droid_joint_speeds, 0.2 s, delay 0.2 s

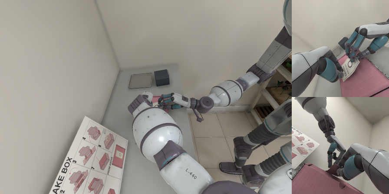R joints 2 23 -31 109 86 39 -73, 604 -123 913, 91 -2 -41, 40 -3 91, 0, tips 21 49 152, 29 64 154, 6 68 154. L joints 77 29 -90 86 100 -34 -48, 682 -101 917, 14 -20 -97, -4 98 -20, 0, tips 21 -50 153, 26 -66 155, 8 -54 85. Torso joints 561. Base. Camera 515 432 1549, 21 -69 -69, -98 -13 -17

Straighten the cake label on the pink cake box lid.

[0.00, 0.00, 0.00, 0.00, 0.00, 0.00, 0.00, 1.00, -0.001, -0.005, 0.004, 0.001, 0.009, 0.004, 0.000, 0.000, 0.000, -0.08, -0.07, -0.01, -0.11, 0.01, 0.04, -0.09, 1.00, 0.000, 0.000, 0.000, 0.000, 0.000, 0.000, 0.000, 0.000, 0.000, 0.000, 0.000, 0.000, 0.00]
